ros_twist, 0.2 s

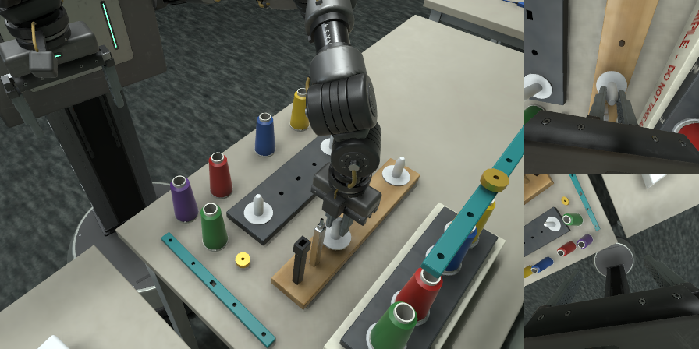R 382 -60 332, 0 0 -100, 0 -100 0, 110. L 645 265 83, 0 0 -100, 97 22 0, 19. Base. Camera 924 -100 715, -55 38 -75, 57 82 0

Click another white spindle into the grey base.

right_twist: {linear: {x: 0.000, y: 0.000, z: 0.000}, angular: {x: 0.00, y: 0.00, z: 0.00}}
right_gripper: {position: 0.110}
left_twist: {linear: {x: -0.040, y: 0.019, z: 0.070}, angular: {x: 0.00, y: 0.00, z: 0.00}}
left_gripper: {position: 0.008}
cmd_vel: {linear: {x: 0.000, y: 0.000}, angular: {z: 0.00}}
